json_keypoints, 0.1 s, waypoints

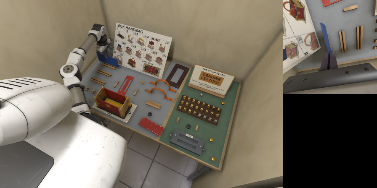R 821 356 126, 0 0 -100, -100 0 0, 3. Base. Camera 142 -304 1007, 47 27 -84, 44 -89 -4
{"arm": {"points": [820.9, 355.4, 245.8, 832.9, 355.7, 125.8, 810.0, 355.7, 125.7]}, "base": [0.0, 0.0, 0.000]}

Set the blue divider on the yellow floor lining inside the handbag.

{"arm": {"points": [779.2, 321.8, 268.3, 789.1, 322.4, 148.3, 769.1, 322.5, 148.3]}, "base": [-0.6, 0.4, 0.000]}
